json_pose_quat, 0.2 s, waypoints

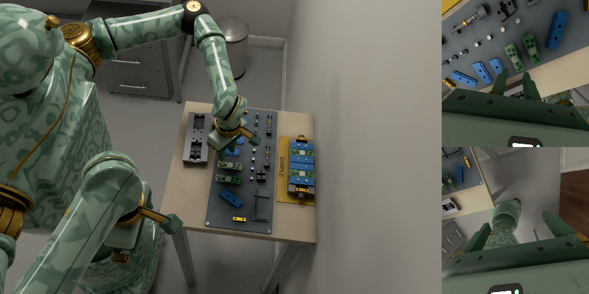R 348 -212 1155, 0 0 -100, 0 -100 0, 110. L 476 139 926, -1 0 -100, -62 -79 0, 32. Base. Camera 525 -419 1804, -6 55 -83, 99 13 1
{"right": {"position": [0.348, -0.212, 1.155], "rotation": [0.000, 1.000, 0.000, 0.000], "gripper": 0.110}, "left": {"position": [0.476, 0.139, 0.926], "rotation": [0.000, -0.945, 0.327, 0.005], "gripper": 0.032}, "base": [0.000, 0.000, 0.000]}

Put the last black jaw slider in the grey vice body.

{"right": {"position": [0.348, -0.211, 1.154], "rotation": [0.000, 1.000, 0.000, -0.001]}, "left": {"position": [0.553, 0.122, 0.924], "rotation": [0.004, -0.791, 0.612, 0.003]}}
